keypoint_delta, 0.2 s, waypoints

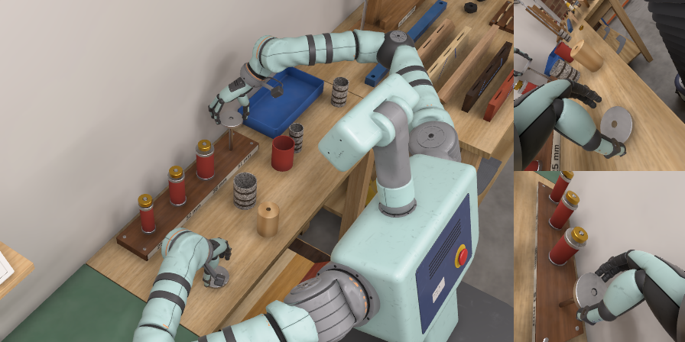R -31 1215 1337, -1 100 0, -98 -1 -19, 54, tips 12 6 105, 18 71 106, 3 72 105. L -53 1314 953, 0 100 1, -46 1 -89, 69, tips 12 1 104, 18 -80 106, 3 -80 106. Base. Camera 1350, 2 72 69, 100 -3 0

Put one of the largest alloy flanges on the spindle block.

R499526500488501497515501504t501510500i500493500m500498500 L500500501t500500500i500500500m500500500 B500500500
